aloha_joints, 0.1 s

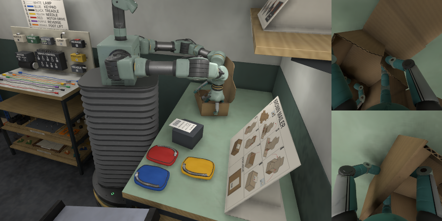R joints 96 16 -114 81 -102 79 128, 551 -65 20, 0 3 -100, -2 100 3, 26, tips 0 -23 131, 16 10 130, -17 11 131. L joints 85 23 -91 76 -124 107 94, 562 119 48, -7 -1 -100, 26 96 -3, 69, tips 0 5 145, 100 -54 126, -4 -8 146. Torso joints 309. Base. Camera 282 -1164 645, -1 87 -49, 100 2 1
[1.490, 0.393, -1.585, 1.334, -2.165, 1.869, 1.648, 0.49, 0.000, 0.005, 0.145, 0.100, -0.054, 0.126, -0.004, -0.008, 0.146, 1.668, 0.272, -1.998, 1.411, -1.785, 1.373, 2.243, 0.18, 0.000, -0.023, 0.131, 0.016, 0.010, 0.130, -0.017, 0.011, 0.131, 0.309, 0.000, 0.000, 0.000]

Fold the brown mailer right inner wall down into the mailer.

[1.484, 0.392, -1.587, 1.340, -2.179, 1.859, 1.666, 0.47, 0.000, -0.009, 0.136, 0.096, -0.054, 0.128, 0.004, 0.003, 0.140, 1.664, 0.271, -1.997, 1.408, -1.783, 1.370, 2.241, 0.20, 0.000, -0.022, 0.131, 0.019, 0.011, 0.132, -0.019, 0.011, 0.132, 0.309, 0.000, 0.000, 0.000]
